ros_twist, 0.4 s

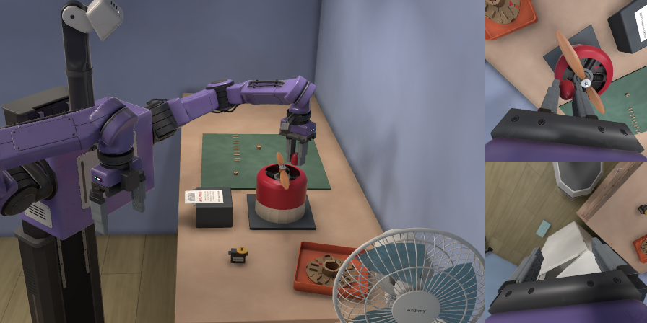R 375 -199 1137, 0 0 -100, 0 100 0, 94. L 400 480 1007, 1 1 -100, -100 8 -1, 27. Base. Camera 1163 -921 1803, -50 74 -45, 82 58 3

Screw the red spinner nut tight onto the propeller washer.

right_twist: {linear: {x: 0.000, y: 0.000, z: 0.000}, angular: {x: 0.00, y: 0.00, z: 0.00}}
right_gripper: {position: 0.094}
left_twist: {linear: {x: -0.050, y: 0.004, z: -0.009}, angular: {x: 0.00, y: 0.00, z: 0.19}}
left_gripper: {position: 0.023}
cmd_vel: {linear: {x: 0.000, y: 0.000}, angular: {z: 0.000}}
